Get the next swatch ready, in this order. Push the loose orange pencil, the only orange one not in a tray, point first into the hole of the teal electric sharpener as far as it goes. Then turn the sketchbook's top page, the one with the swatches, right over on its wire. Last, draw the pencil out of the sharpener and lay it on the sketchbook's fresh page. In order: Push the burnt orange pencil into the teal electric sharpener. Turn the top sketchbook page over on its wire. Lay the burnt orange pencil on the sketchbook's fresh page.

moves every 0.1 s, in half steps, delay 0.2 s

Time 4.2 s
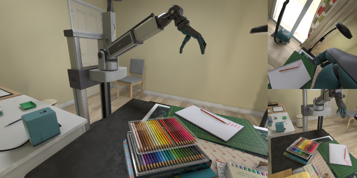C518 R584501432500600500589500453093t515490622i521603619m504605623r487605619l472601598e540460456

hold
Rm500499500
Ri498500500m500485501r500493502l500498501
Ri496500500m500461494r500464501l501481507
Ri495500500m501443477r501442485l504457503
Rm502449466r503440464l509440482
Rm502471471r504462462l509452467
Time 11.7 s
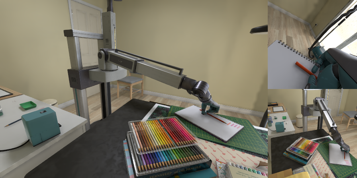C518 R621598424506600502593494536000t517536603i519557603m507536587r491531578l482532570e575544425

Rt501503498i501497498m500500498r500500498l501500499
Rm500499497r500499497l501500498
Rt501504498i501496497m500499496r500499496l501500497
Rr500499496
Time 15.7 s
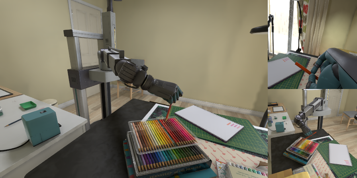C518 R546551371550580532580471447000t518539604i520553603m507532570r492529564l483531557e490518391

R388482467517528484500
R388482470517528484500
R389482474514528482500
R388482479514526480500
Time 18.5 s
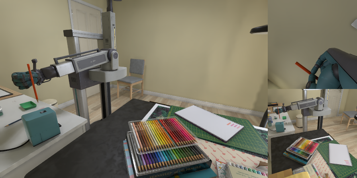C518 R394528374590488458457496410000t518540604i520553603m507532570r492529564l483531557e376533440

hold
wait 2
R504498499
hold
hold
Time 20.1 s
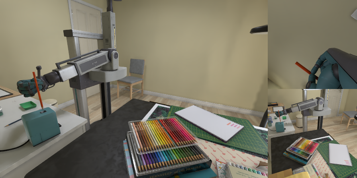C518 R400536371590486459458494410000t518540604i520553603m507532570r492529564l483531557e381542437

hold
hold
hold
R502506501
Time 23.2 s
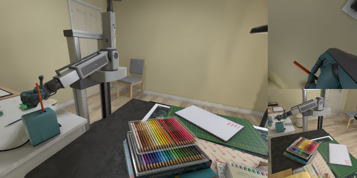C518 R400549371590486459457494410000t519538604i520554603m507532570r492529564l483531557e381552436

Rt500495500i499506501m500500502r500500502l500500501
Rt499492499i498511501m500501508r500499505l501500505
Rt498492499i498511501m500502509r499501510l500501509
Rt499492500i499508501l500501506
Rt499496500
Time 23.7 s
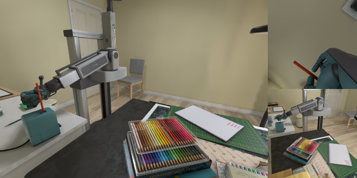C518 R400549371590486459458494410001t519532604i518563605m507533575r492529567l482531560e381552436

Rt500499500m499501503r500501503l500500505
Rm499502507r500501504l500501506
Rm500501503r500501503l500501502
R502500501m500501503r500501502l500501502
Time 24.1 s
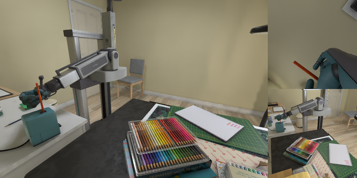C518 R400549371590486459458494410010t518527604i518568605m507534580r491530575l482531567e381552436

Rm500501503l500501502
R497500503
R491500504
R485502508
R478504511m500500501
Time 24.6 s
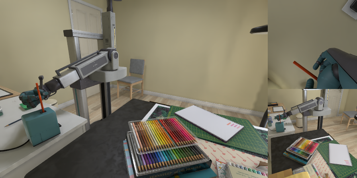C518 R400549372590486459458494410011t518527604i518569606m506536586r491532578l482533570e381552437

R482502510
R491500504
hold
hold
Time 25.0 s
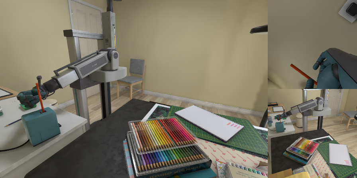C518 R396550374590486459457494410011t518527604i518569606m506536587r491532578l482533570e377553438

R500498502
R479498509
R462498523
R479494552
R516490578
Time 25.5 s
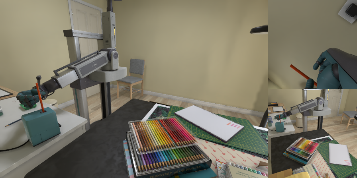C518 R394550374590486459458494410011t518527604i518569606m506536587r491532578l482533570e375553439

R552490582499498504500
R577492568498492509500
R597498537498486517500
R607504508497480523500
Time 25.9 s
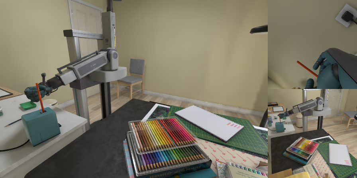C518 R395548388590487459458494410011t518527604i518569606m506536587r491532578l482533570e377551451

R608510487494476528500
R606514478493474530500
R603514476493474530500
R602514480490476529500
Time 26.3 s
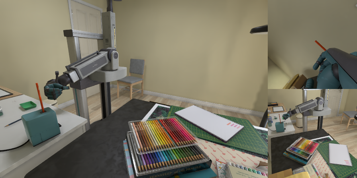C518 R416549392595500470470486405011t518527604i518569606m506536587r491532578l482533570e390547452

R603514484488474529500
R602514487488474527500
R601514491488474527500
R600514495488476527500
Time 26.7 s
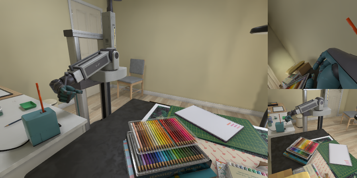C518 R437553389597519487492476403011t518527604i518569606m506536587r491532578l482533570e400545442

R598514498485474526500
R597514500485474524500
R597514502483474524500
R596514506483474524500
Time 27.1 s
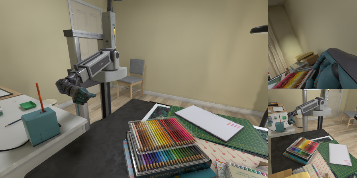C518 R457556388593537502515468407011t518527604i518569606m506536587r491532578l482533570e413542434

R593514509483474523500
R591514512483474523500
R590512514482472521500
R586510517480472521500
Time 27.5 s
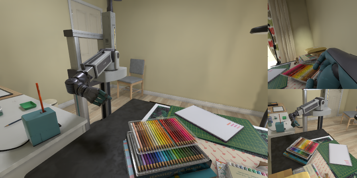C518 R476560390584553514538462416011t518527604i518569606m506536587r491532578l482533570e427540428

R585510519480472519500
R585512519480474519500
R583512522479474517500
R582510524479472517500
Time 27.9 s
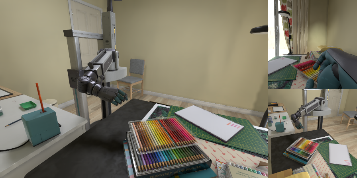C518 R494563393571567521559458431011t518527604i518569606m506536587r491532578l482533570e441537424

R578508527479472515500
R576508528479472515500
R575510530478472513500
R575508530478472513500
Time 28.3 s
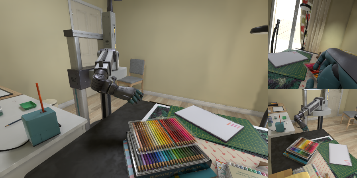C518 R508566398559577523575458449011t518527604i518569606m506536587r491532578l482533570e457534422

R575506532478472513500
R574506534478472511500
R570508535478472511500
R567508534478472511500
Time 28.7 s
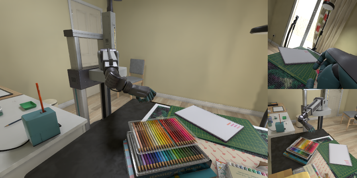C518 R525568405544587520589461475011t518527604i518569606m506536587r491532578l482533570e472531422

R569510533478472509500
R572518528479472509500
R573540516481472506500
R570560502483476506500
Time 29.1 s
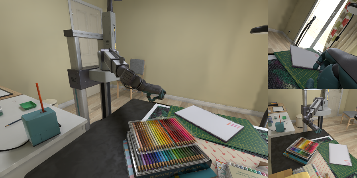C518 R538570411534593514594466497011t518527604i518569606m506536587r491532578l482533570e488529425

R557570487488484503500
R536566479494494501500
R522554479498498500500
R512540483
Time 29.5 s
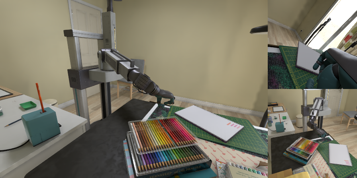C518 R552579413527596507594472519011t518527604i518569606m506536587r491532578l482533570e503535422

R506520490
hold
hold
hold
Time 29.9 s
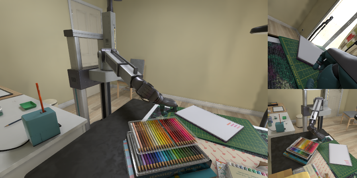C518 R556590409527596506594472521011t518527604i518569606m506536587r491532578l482533570e506543418

hold
R500502498
R498502499
hold
hold
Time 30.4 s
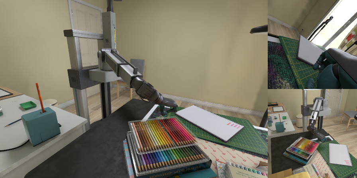C518 R556590409527596506594472521011t518527604i518569606m506536587r491532578l482533570e506543418

hold
Rt504502501i499503501m500501501
Rt525514503i498519507m499510516r499501503l500500501
Rt543532497i500541506m496547536r496523531l498505513
Rt543549484i504560490m495585526r491570538l488535532
Rt522556472i509548484m499597495r493593517l479568523
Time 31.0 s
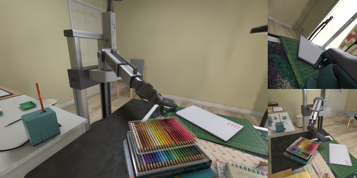C518 R556590409527596506594472521011t525530606i517574608m507538591r491532579l482533570e506543418

Rt495549470i508529482m503567477r495584484l481578495
Rt491528481i506509492m503527483l489550484
Rt494510492i503501499m502503496r500515489l498519488
Rt497496506i503493507m501483512r500497503l500502499
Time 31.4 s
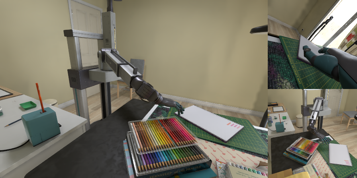C518 R556590409527596506594472521031t568591582i524635598m503639608r483622609l462596599e506543418

Rt492488515i503485513m501430519r503456523l502481512
Rt483482518i503482514m501396488r506409506l510443513
Rt474482513i501481513m501410459r508402470l518423489
Rt481489506m501453453r507434450l516437470
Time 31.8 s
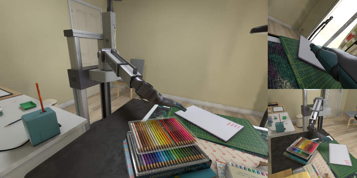C518 R556590409527596506594472521014t558597582i528630602m505620618r483626607l461611591e506543418

Rt490494502l514470466
Rt497498501i500497501m500497491l506492484
Rt500498500m500499497r500499497
R502508500t500499500r500500499l501499497
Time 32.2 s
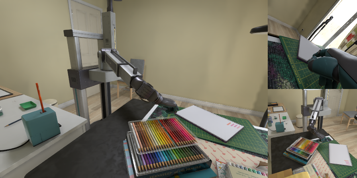C518 R556590409527596506594472521000t534580595i529612615m506530577r491527573l479531574e506543418

R502522500m500500499
R502534500
R502540501l502500497
R502538501
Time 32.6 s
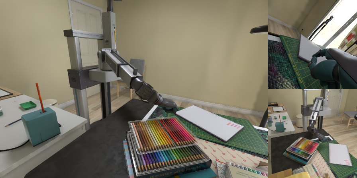C518 R556592409527596506594472521000t533579595i529610615m506529575r492526569l480529568e506545418

R502532501l501500498
R502520500
Rl501500499
hold
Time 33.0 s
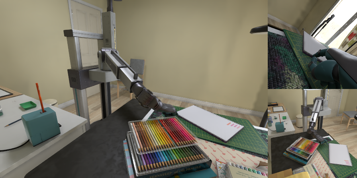C518 R556600410527596506594472521000t533578595i529610615m506529574r492526568l481528565e506551418

hold
R502502500
R502504500
R502508500
R502508500
